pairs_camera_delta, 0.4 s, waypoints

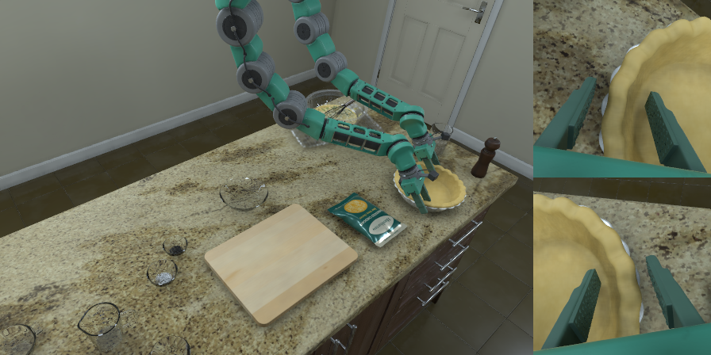R 556 100 1394, 51 80 32, -46 56 -69, 56. L 656 -24 1545, 51 80 32, -45 56 -69, 60. Base. Camera 994, 3 -76 -65

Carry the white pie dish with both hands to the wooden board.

R: position x=+0 y=-1 z=+0 rotation rx=+0.2 ry=+0.1 rz=+0.3 grip=-56 | L: position x=+0 y=+0 z=+0 rotation rx=+0.3 ry=+0.4 rz=+0.1 grip=-58 | base forward=+0 left=+0 turn_left=+0.0
